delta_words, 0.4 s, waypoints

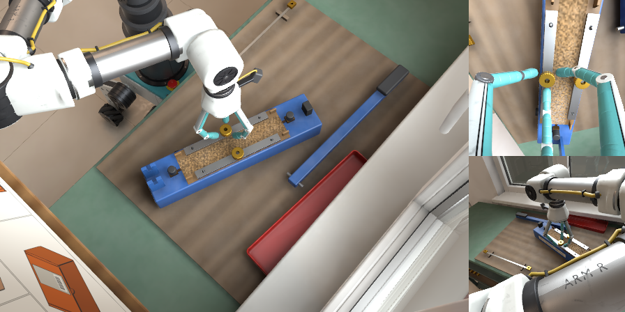R -68 1040 465, -1 100 0, -1 0 -100, 35, tips 0 -24 199, 21 12 199, -21 12 199. Base. Camera 1136, -4 93 36, 100 5 0

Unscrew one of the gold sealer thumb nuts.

R up 1 cw 44 close 13t500507500i493497500m507497500 B500501500
